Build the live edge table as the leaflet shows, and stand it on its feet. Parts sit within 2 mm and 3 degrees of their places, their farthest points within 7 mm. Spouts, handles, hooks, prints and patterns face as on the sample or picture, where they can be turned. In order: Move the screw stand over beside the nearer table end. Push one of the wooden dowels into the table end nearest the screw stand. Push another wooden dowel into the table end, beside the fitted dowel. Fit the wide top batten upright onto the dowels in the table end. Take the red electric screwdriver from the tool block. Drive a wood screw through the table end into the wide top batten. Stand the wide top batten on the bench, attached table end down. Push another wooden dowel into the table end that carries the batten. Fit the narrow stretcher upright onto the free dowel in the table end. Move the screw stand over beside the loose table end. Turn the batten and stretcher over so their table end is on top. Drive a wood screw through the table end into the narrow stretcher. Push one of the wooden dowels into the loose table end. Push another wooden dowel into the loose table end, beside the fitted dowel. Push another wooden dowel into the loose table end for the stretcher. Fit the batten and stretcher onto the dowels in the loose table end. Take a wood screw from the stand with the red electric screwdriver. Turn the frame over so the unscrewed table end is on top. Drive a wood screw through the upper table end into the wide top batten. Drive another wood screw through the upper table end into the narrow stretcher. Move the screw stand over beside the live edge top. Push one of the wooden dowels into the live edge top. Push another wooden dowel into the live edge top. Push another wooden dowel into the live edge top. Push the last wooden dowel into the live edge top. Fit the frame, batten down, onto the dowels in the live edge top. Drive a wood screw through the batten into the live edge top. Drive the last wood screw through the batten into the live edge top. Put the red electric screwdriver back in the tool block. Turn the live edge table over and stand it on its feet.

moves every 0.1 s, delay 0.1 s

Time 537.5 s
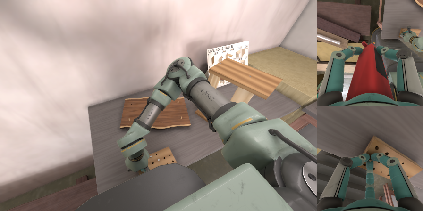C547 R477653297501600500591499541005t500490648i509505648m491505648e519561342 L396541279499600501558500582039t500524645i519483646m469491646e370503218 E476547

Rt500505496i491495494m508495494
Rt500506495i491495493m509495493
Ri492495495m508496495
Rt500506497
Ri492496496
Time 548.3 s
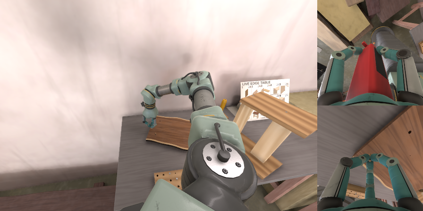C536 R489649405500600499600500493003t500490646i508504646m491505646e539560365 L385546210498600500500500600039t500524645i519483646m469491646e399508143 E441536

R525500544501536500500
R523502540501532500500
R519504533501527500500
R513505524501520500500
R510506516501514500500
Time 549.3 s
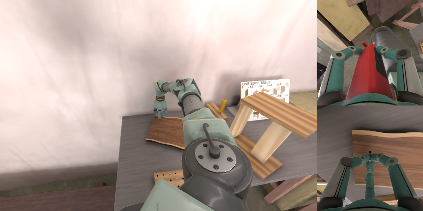C536 R500653425500600500581500442003t500490646i508504646m491505646e528567366 L386546210498600500500500600039t500524645i519483646m469491646e399508143 E441536

hold
hold
Rm507496497
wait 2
R501497497
hold
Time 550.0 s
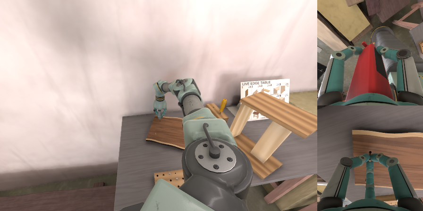C536 R500653425500600500582500442003t500490646i508504646m491505647e528567366 L386546210498600500500500600039t500524645i519483646m469491646e399508143 E441536

hold
hold
R500500498i493496496m508495495
R500502498
R500505498
R501507498
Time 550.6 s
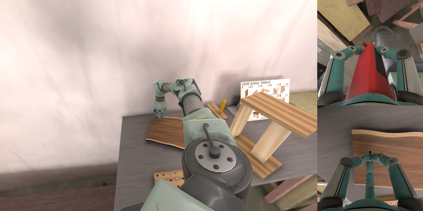C536 R500654425500600500581500442003t500490646i508504646m491504646e528568366 L386546210498600500500500600039t500524645i519483646m469491646e399508143 E441536

R501507497
R501506497
R500503498500501500500
R500502498
hold
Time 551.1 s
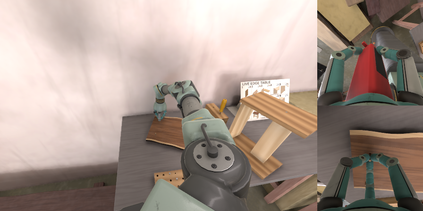C536 R500658425500600500581500442003t500490646i508504646m491504646e526570365 L386546210498600500500500600039t500524645i519483646m469491646e399508143 E441536

hold
Rm507497496
hold
hold
Rt500503498i496498498m503498498
Rt500499500i499500500m500499500
R501498498t500498500i501501500m499500500
Rt500497500i502501500m498501500
Rt500497500i503502500m497502500
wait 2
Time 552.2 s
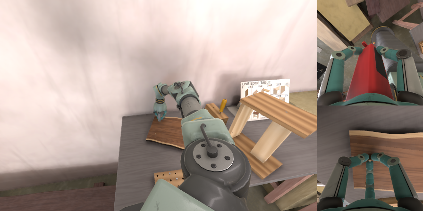C536 R500658425500600500581500442011t500486646i512506647m488506646e526570365 L386546210498600500500500600039t500524645i519483646m469491646e399508143 E441536

Rt500499500m499501500
R501495498m499501500
R501492498
R501488498
R501486499
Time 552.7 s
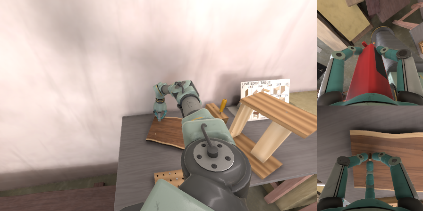C536 R500655425500600500581500441013t500485646i513507647m487507646e527569365 L386546210498600500500500600039t500524645i519483646m469491646e399508143 E441536

R501487499
hold
R500496498
hold
hold
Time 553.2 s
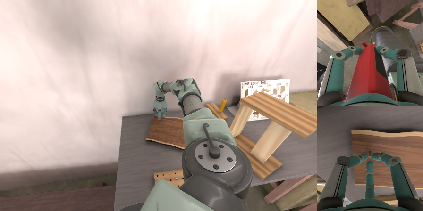C536 R500653425500600500581500442013t500485646i513507647m487507646e528567366 L386546210498600500500500600039t500524645i519483646m469491646e399508143 E441536

hold
R501498498t500504500i496498500m503498500
Ri495498500m504498500
R501499498500499501500t500504500i495497499m504498500
Rt500505500i495497499m504498500
R501501498i495497500m504498500
R501502498t500504500m504498500
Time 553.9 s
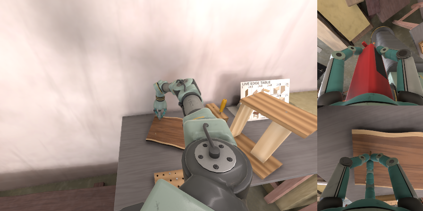C536 R500654425499600500582500442001t500491647i507504647m492505647e528567366 L386546210498600500500500600039t500524645i519483646m469491646e399508143 E441536

R501505498t500505500m505498500
R500507498t500504498i495497497m505497497
R500509498t500505497i494496496m506497496
R501510498t500506497i491495495m507495495
R501511498t500505498i492495495
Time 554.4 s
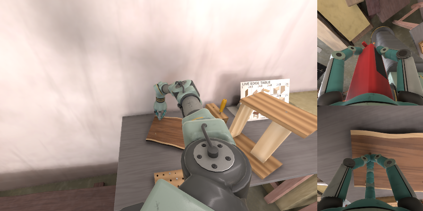C536 R500657425499600500582501442000t500494646i505503647m494504646e526570366 L386546210498600500500500600039t500524645i519483646m469491646e399508143 E441536

R500512498
R500513498
R500513498
hold
hold
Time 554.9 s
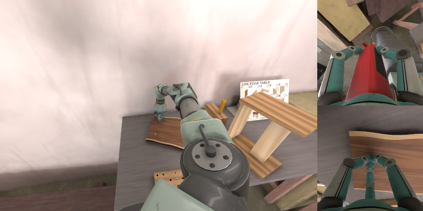C536 R500659427499600501581501442000t500495646i505503646m494504646e524572367 L385546210498600500500500600039t500524645i519483646m469491646e399508145 E441536

hold
R501511498
hold
R501510498
R501502497
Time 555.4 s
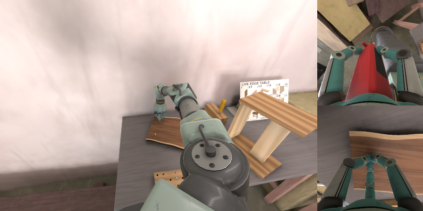C536 R500659427499600501581501442000t500495646i505503646m494504646e524572367 L385546210498600500500500600039t500524645i519483646m469491646e398508145 E441536

R500492496e506488502
R497485491498500501500e513481501
R492478483497500502500t500506497
R487473469496500503500i491495495m508496496
R480470458495500504500t500507496i489495494m510495495
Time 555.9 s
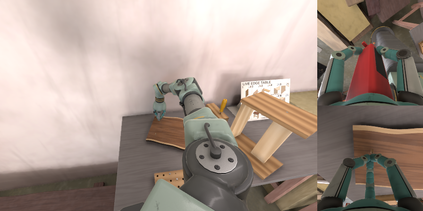C536 R497653419497600497582500442000t500493647i506503647m494504647e532564365 L386546209498600500500500600039t500524645i519483646m469491646e399508142 E441536

R474468449494501505500t500509496i488494493m511494494
R469468447493501505500t500509495i487493492m512493493
R466467447493500505500t500510494i486492491m513492492
R464465449493500504500t500511494i485491490m514492491
R463462450495499504500t500505497i492496495m506496496
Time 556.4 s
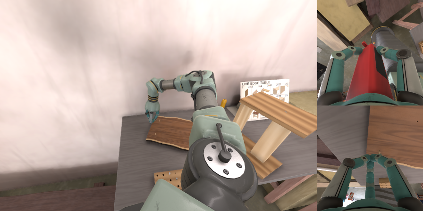C536 R483638397490599488581501441000t500494647i506503647m494504647e543557364 L385546210498600500500500600039t500524645i519483646m469491646e399508143 E441536

R463459451496499503500t500503498i494497497m504498497
R465457452497499502500
R466455453498499502500e488485502
R468453453i494497497
R471452453500499501500
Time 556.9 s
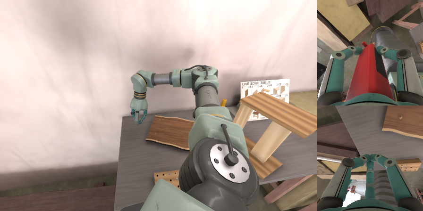C536 R466619375487598484582502443000t500493647i506503647m493504647e541551365 L386546210498600500500500600039t500524645i519483646m469491646e399508143 E441536

R476451452501499501500i494498497
R479449452503499501500
R482447452505499501500
R482446452507499501500
R481445456509501502500t500503498e472468498
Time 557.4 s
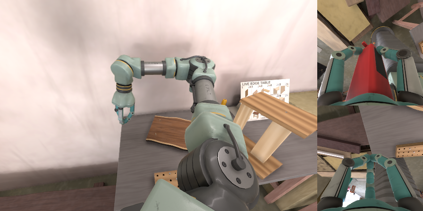C536 R455593351485599492583508444000t500493647i506504647m493504647e535543365 L386546210498600500500500600039t500524645i519483646m469491646e399508143 E441536

R478446460511502503500
R477450467512502504500
R477457474512502504500
R481467483510502503500i495498497
R487477490507502502500
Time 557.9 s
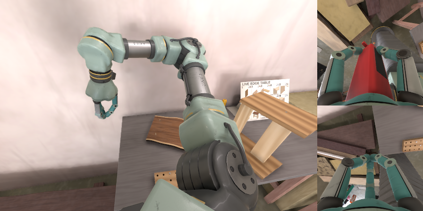C536 R445573340480597510580522444000t500492646i506504647m493504646e521527362 L386546210498600500500500600039t500524645i519483646m469491646e399508144 E441536

R493487496
R498495499501500501500
hold
hold
R502499500
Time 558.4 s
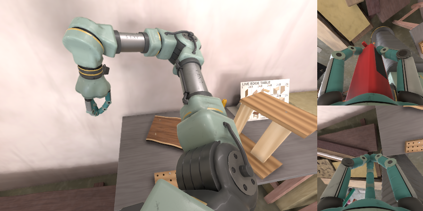C536 R443571339479597512579524444000t500492646i506504647m493504646e519525361 L386546210498600500500500600039t500524645i519483646m469491646e399508143 E441536

hold
hold
R502499500
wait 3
B500500499
B499499493
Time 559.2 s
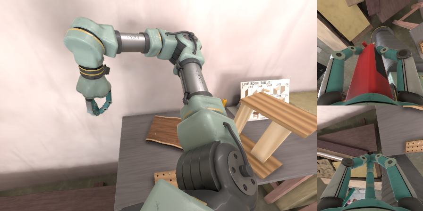C536 R444571339479597512579524444000t500492646i506504647m493504646e519525361 L386546210498600500500500600039t500524645i519483646m469491646e399508143 E441536

B498496482
B496493468
B494491455
R505500503 B492489443
B490487435
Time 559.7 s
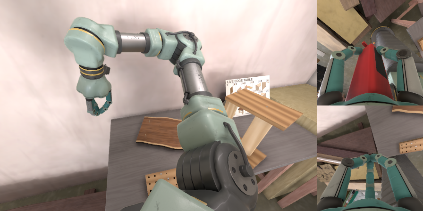C536 R444571340479597512579524444000t500492646i506504647m493504646e520525362 L386546210498600500500500600039t500524645i519483646m469491646e400508144 E441536

B489486429
B489485425
B489485423
B490486424
Rm504497498 B490487428
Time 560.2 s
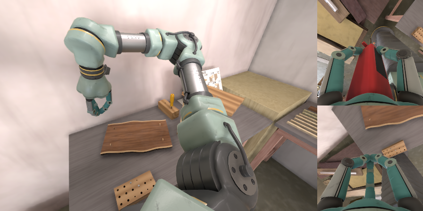C536 R444571339479597512579524444000t500492646i506504647m493504646e519525361 L386546209498600500500500600039t500524645i519483646m469491646e399508143 E441536

B491487435
B492489444
B494491454
B495493466
B497496480
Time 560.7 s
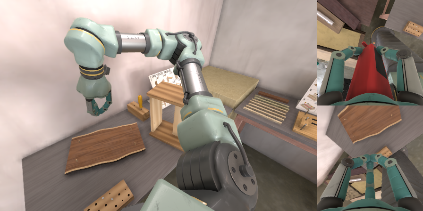C536 R443572339479597512579524444000t500492646i506504647m493504647e517525361 L385546209498600500500500600039t500524645i519483646m469491646e399508142 E441536

Rt500503498 B499498491
B500498491
B500495480
B500492465
B501488452
